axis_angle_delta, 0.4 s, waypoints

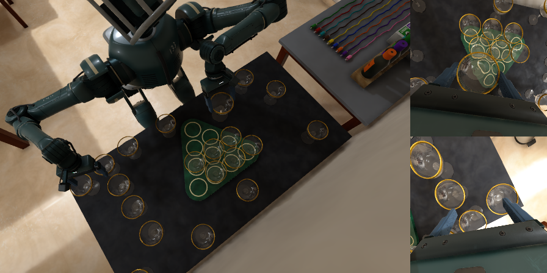R 295 -462 166, 23 -8 -97, -34 -94 0, 104. L 385 92 267, 41 -6 -91, -11 -99 1, 86. Base. Camera 665 -207 1044, -26 21 -94, 61 79 1

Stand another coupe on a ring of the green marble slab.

right position: -2.7 -5.3 0.0; rotation: 0.02 0.16 -0.99 10.2
left position: 1.5 -5.6 -3.9; rotation: -0.12 -0.08 -0.99 3.7; gripper: 8.2
base: 0.0 0.0 0.0
